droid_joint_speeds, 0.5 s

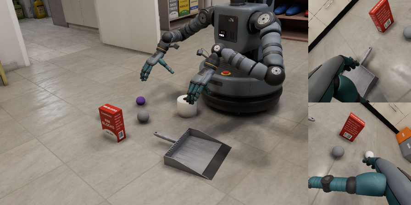R joints -5 60 -3 131 39 -74 38, 382 -264 181, 0 0 -100, 100 0 0, 96, tips 102 -2 86, 23 124 115, 4 128 120, -15 125 114, -32 112 97. L joints 41 40 -57 131 24 -98 66, 396 101 191, 0 0 -100, -100 0 0, 96, tips 15 12 123, 21 -106 124, 4 -106 125, -13 -107 122, -28 -104 102. Torso joints 25. Camera 1170 962 762, -47 -76 -45, -83 56 -8

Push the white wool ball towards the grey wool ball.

[0.39, -0.28, -0.28, -0.54, -0.22, 0.22, -0.12, 0.00, 0.000, 0.000, 0.000, 0.000, 0.000, 0.000, 0.000, 0.000, 0.000, 0.000, 0.000, 0.000, 0.000, 0.000, 0.000, 0.00, 0.00, 0.00, 0.00, 0.00, 0.00, 0.00, 0.00, 0.000, 0.000, 0.000, 0.000, 0.000, 0.000, 0.000, 0.000, 0.000, 0.000, 0.000, 0.000, 0.000, 0.000, 0.000, 0.000]
